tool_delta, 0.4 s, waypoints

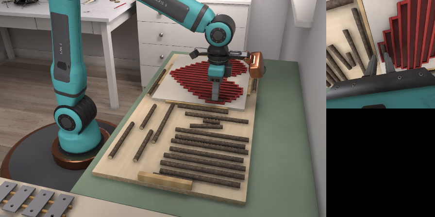R 166 541 961, 0 100 0, 27 0 96, 21. Camera 603, -1 52 85, 100 2 0

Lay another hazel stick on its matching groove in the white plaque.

R508362498500499482500
